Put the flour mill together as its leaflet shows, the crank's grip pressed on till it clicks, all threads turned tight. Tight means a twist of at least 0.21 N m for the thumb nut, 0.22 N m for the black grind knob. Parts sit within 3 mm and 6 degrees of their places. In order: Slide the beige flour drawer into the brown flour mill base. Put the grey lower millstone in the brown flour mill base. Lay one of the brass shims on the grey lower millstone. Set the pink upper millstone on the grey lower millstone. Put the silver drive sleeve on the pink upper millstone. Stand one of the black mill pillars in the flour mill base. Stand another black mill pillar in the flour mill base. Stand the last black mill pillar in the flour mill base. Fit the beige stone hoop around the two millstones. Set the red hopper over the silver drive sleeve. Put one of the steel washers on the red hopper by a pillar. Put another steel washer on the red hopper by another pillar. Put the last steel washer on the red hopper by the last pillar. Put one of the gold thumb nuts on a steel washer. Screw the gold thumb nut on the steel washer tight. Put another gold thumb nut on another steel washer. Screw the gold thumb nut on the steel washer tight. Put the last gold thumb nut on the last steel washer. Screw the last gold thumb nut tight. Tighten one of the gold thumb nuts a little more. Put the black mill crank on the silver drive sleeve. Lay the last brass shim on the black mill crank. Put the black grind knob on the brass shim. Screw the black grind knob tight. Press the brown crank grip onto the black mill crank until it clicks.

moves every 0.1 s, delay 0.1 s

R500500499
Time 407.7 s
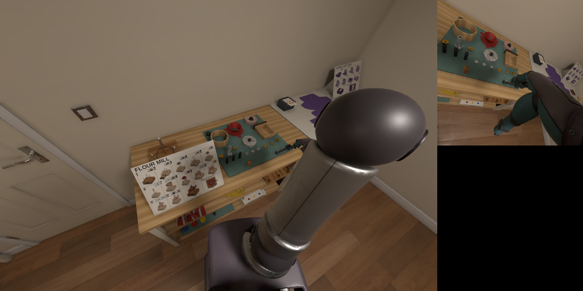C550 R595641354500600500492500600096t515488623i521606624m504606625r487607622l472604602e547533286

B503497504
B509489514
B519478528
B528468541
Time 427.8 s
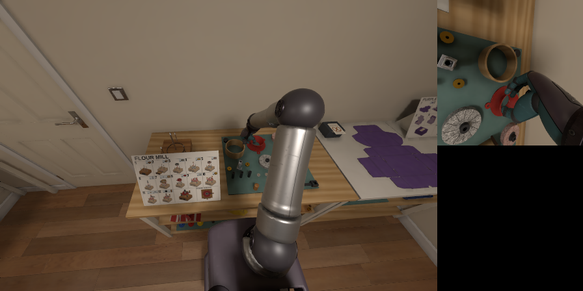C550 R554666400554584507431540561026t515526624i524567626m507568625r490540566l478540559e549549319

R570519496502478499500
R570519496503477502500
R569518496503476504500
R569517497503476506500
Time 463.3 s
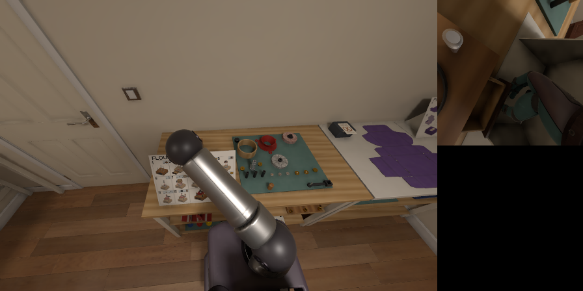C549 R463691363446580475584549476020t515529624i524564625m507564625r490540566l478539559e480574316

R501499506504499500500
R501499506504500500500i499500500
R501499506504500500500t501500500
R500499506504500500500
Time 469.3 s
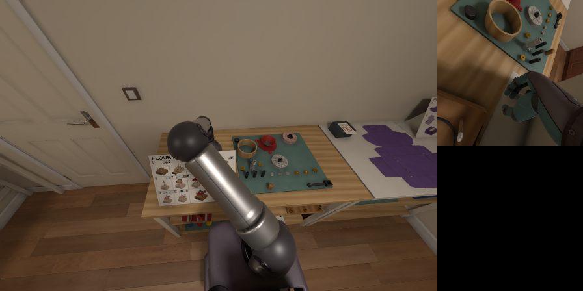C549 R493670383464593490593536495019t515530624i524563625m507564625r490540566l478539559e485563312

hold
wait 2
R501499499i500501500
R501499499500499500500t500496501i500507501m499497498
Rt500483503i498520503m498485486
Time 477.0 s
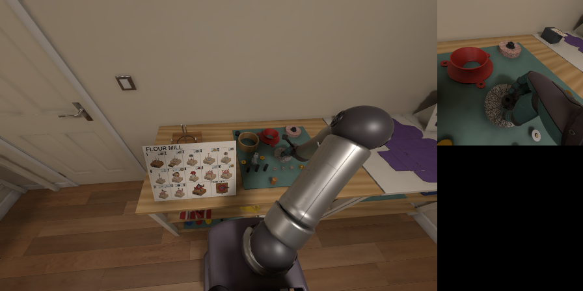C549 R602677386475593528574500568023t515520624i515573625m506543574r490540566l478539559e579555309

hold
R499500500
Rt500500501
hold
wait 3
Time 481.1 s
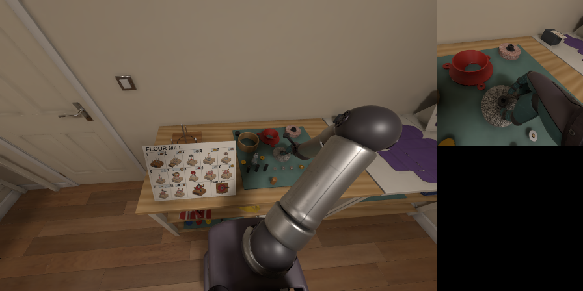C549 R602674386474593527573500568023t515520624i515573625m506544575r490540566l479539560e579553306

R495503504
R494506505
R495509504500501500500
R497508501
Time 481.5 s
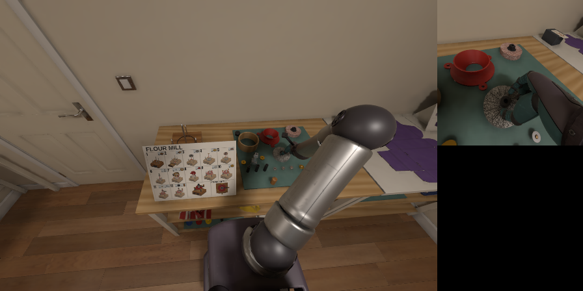C549 R600676388474593528573500568023t515520624i515573625m506544575r490540566l479539560e578555309

hold
R499502499
hold
hold
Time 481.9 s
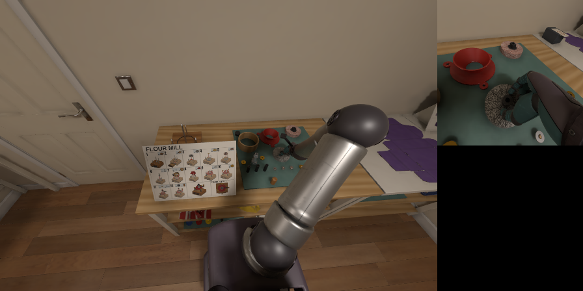C549 R600677388475593528574500568023t515520624i515573625m506544575r490540566l479539560e577555310

hold
Rt500506500i500496500
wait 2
Rt500505500i500497500
Rt500504500i500497500
Rt500504500i500497500
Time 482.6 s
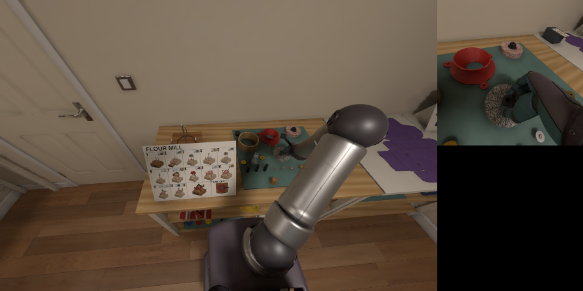C549 R600677388475593528574500568015t515526625i515568625m506544575r490540566l479539560e577555310

Rt500505500i500497501
Ri500496501
Rt500504499i500497499m500500499r500500499
Rt500512496i501489496m500500497r500500497l500500498
Rt501520493i503482493l501500497
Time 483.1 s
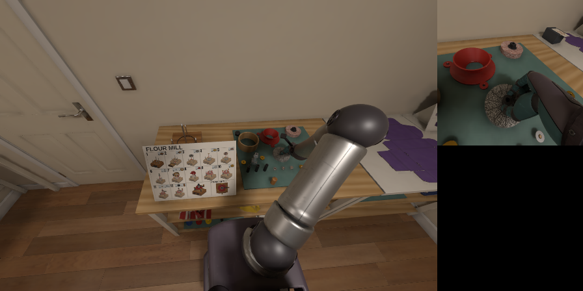C549 R600677388475593528574500568011t516529625i515566626m506544574r490540566l479539560e577555310

Rt501518494i503484495m500500497r500500497
Rt500511497i502491498m500500497r500500497l501501497
Rt500512497i501489497m500500497
Rt500514496i501486496m500500497r500500497l500500498
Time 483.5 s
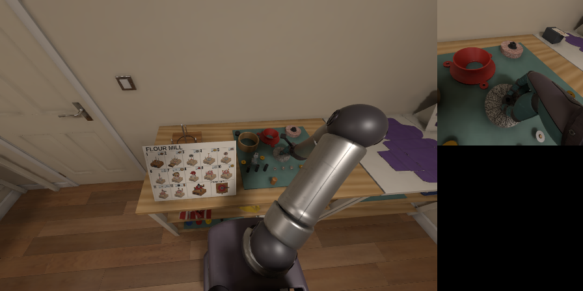C549 R600677388475593528574500568010t516530624i516566625m507544570r491540562l479540556e577555310

Rt500512496i501488496m500500497r500500497l500500498
Rt499508498i501493498m500500497l500500498
Rm500500497r499501497l500501498
Rm500500497l500501498
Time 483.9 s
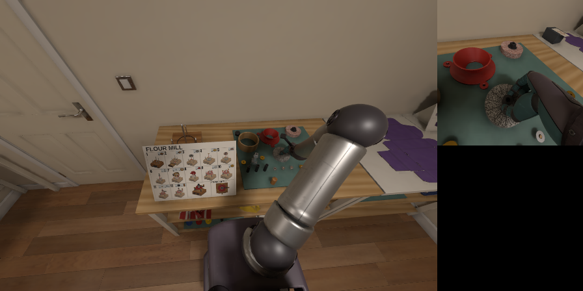C549 R600677388475593528574500568010t516530624i515566625m507544567r491540559l479540554e577555310

Rm500500497l500501498
hold
R500497499m500501498r500501499l500501499
R500493499
R500490499
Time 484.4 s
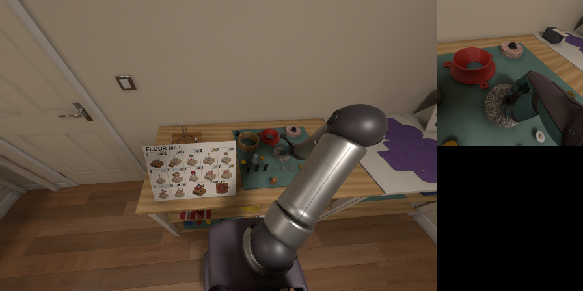C549 R600677388475593528574500568010t516529624i515566625m507544563r490541557l478541552e577555310

R500487500t500511497i501490497r500502499
R499488499t501513496i502488497
R499493499t501508498i501494499
Rt501504499i501498500
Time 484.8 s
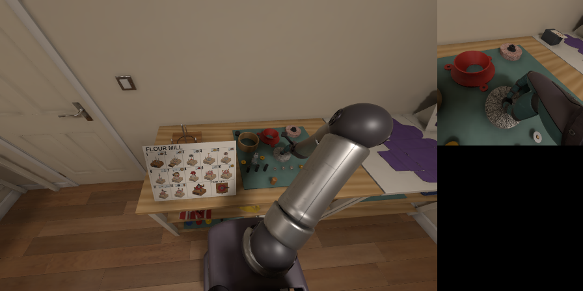C549 R600674388475593528574500568000t515537622i516558623m507545562r490543556l478542551e577553308

Rt500502500i500498500m500500501r500500501
Rt499496503i499503503m499499512r500497510l501497509
Rt499496503r500497510
Rt499498502i499502502
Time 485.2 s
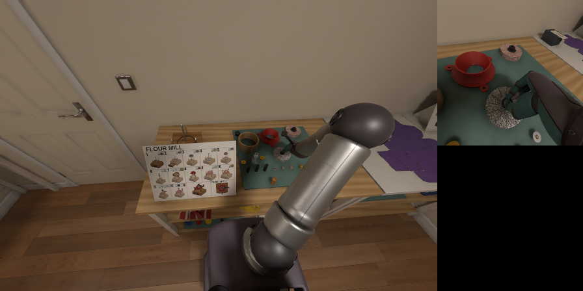C549 R600673388475593528574500568000t515539623i516558625m506543568r490541561l479540555e577553308

Rt500503501i500496500l500500502
Rt500505500i500494500
Rt500501500i500498500
Rt500483500i499515500
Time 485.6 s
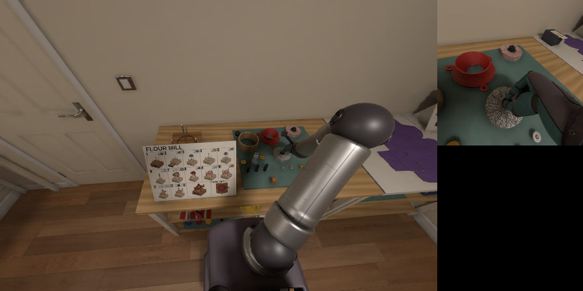C549 R600673388475593528574500568000t515540625i516556626m506544574r490540566l479539560e577553308

Rt500481500i499517499
hold
hold
hold
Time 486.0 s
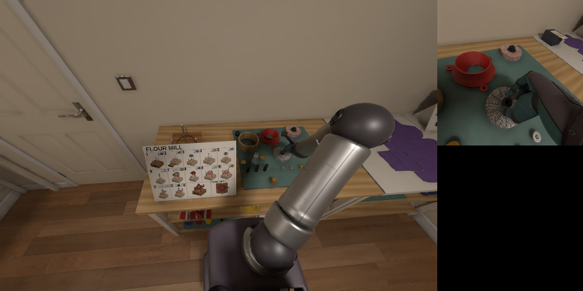C549 R600673388475593528574500568018t515524625i515570625m506544574r490540566l479539560e577553308

hold
R500502499
R500506499
R501510499
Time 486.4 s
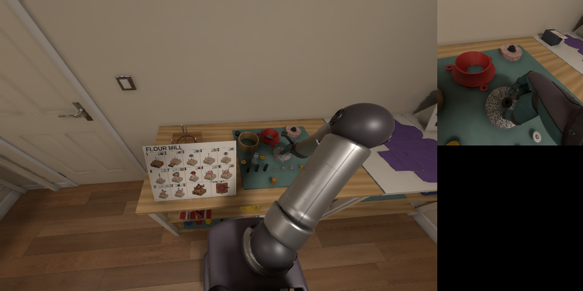C549 R600674388475593528574500568021t515522624i515572625m506544574r490540566l479539560e577553308

R501511499
R501509498
hold
hold
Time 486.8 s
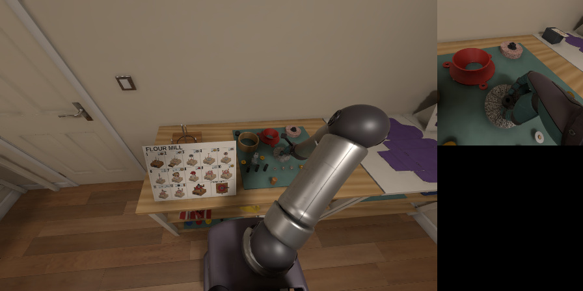C549 R600677388475593528574500568021t515522624i515572625m506544574r490540566l479539560e578555310

R499500499
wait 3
Rt500505500i500497500
hold
Ri500497500
Rt500505500i500497500
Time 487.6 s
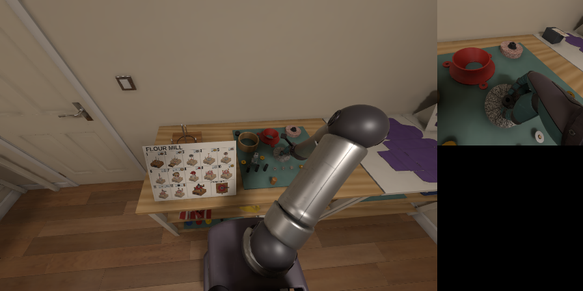C549 R600677388474593527574500568018t515524625i515570625m506544574r490540566l479539560e578555310

Rt499505500i499497500
Rt499505500i499497500
Rt499506499i499496500
Rt499506499i500496500
Rt499503500i501500500
Rt500510497i502491497m500500499r500500499l500500499
Rt501520494i503481494m500500497r500500497l500500497
Rt502527489i504474490l501500497
Rm500500497r500500497
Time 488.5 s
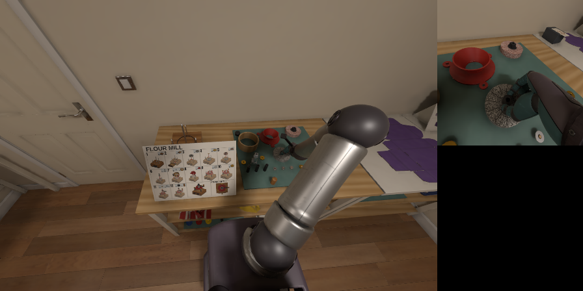C549 R600677388474593527574500568009t516530624i516565625m506544572r490540564l478539558e578555310

Rt502527490m500500497r500500497l501501497
Rm500500497
Rt502526490m500500497r500500497
Rm500500497r500501497l500500498
hold
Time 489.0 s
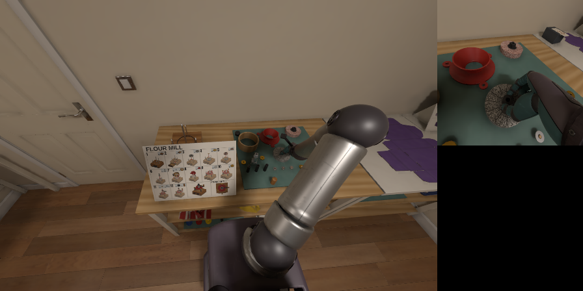C549 R600677388475593528574500568009t516531624i517565625m506544568r490540560l479540555e578555310

Rm500500497r500501497l500500498
hold
Rm500500497r500501498l500501498
hold
Rm500501498r499501499l500501499
hold
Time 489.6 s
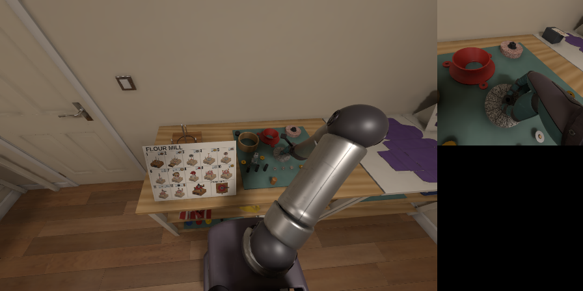C549 R600677388475593528574500568009t517531624i517565625m506544563r490542556l478541551e578555310

hold
R500497499
R500495499
R500493499
R500490499
R500489499t505526490r500501500
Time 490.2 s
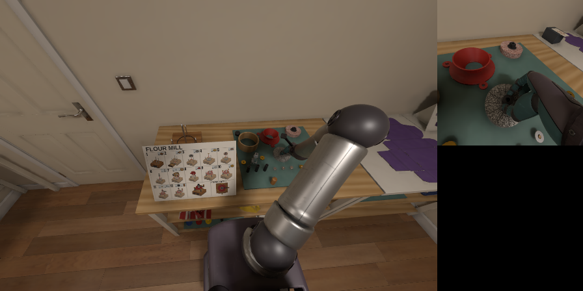C549 R600677387475593527574500568009t515531624i517565625m506545562r490542556l478541551e578555310

R500489499
hold
R500493499t507526490
hold
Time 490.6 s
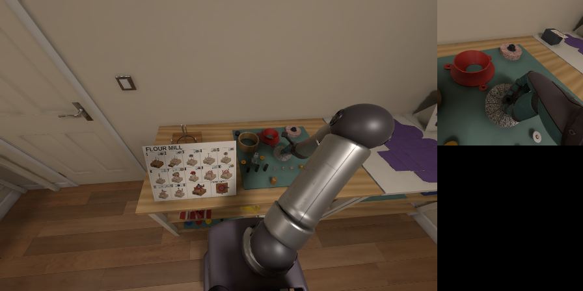C549 R600674387475593528574500568009t514531624i517565625m506545562r490543556l478541551e577554308

hold
hold
hold
R495485499500499500500
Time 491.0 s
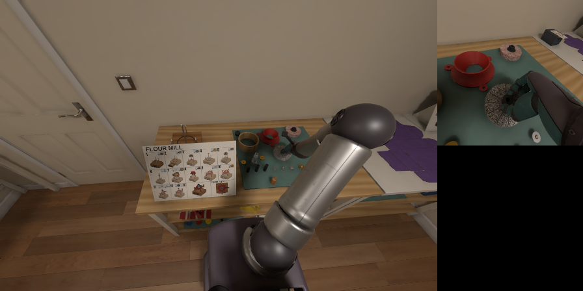C549 R600674387475593528574500568009t516531624i517565625m506545562r490543556l478541551e577553307

R488473500500497500500
R472464502500493499500
R457462503500490499500
R445464505500487500500
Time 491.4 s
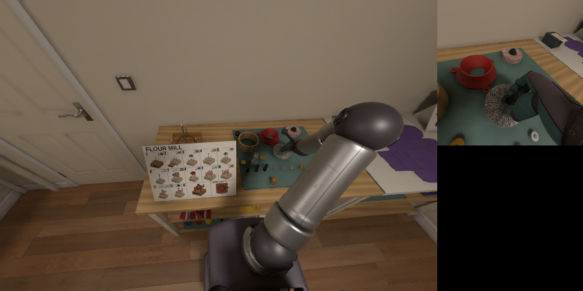C549 R597668388474593527572500570009t516531624i517565625m506545562r490543556l478541551e575550304

R441464505500486500500t506526490
R440465505500486500500
R440464505500486500500
R439464505500485500500
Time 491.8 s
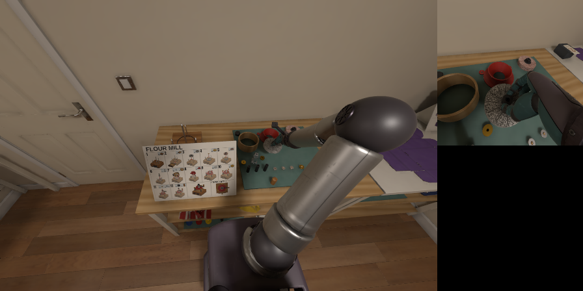C549 R579657389471593523561500579009t518531624i517565625m506545562r490543556l478541551e568543297

R439464505500485500500
R439464505500485500500
R440465505500486500500
R439465506500486500500
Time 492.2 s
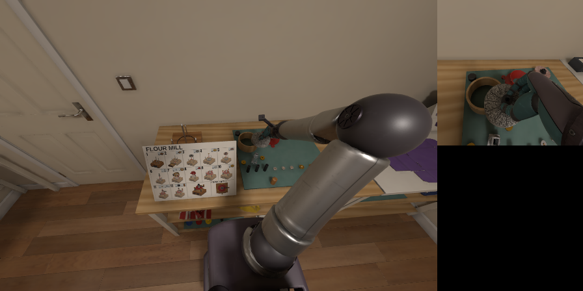C549 R560646391468593517547500588009t518531624i517565625m506545562r490543556l478541551e563539292

R440465506500486500500
R440464506500486500500
R440464505500485500500
R439465505500485500500e498499500
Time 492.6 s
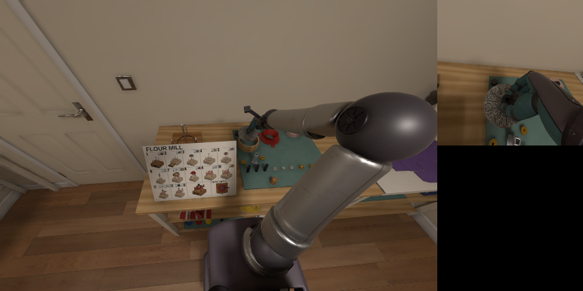C549 R540635393466593512533500594009t519531624i517565625m506545562r490543556l478541551e560536288

R439466505500485501500e499501504
R438468506500485501500e498502509
R437471506500485500500e496504513
R435475506500485500500
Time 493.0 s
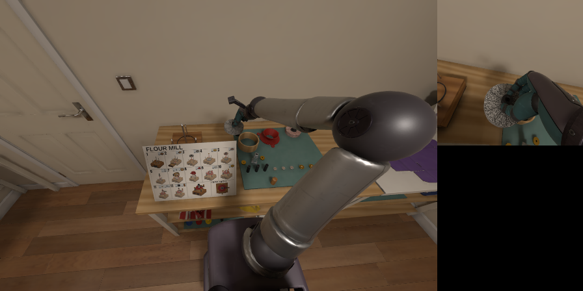C549 R520624395465593506517500599009t519531624i517565625m506545562r490543556l478541551e558536289

R434479506500485500500
R433483506500484500500
R433487506500484500500
R432492506500484500500
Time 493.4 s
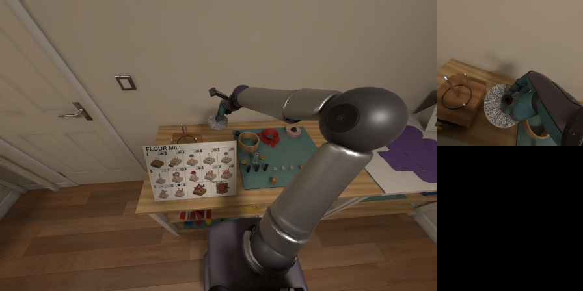C549 R499618397465594499499500600009t519531624i517565625m506545562r490543556l478541551e556538295

R432496506500484500500
R432501506500484500500
R433505506500484500500
R435508506500485500500
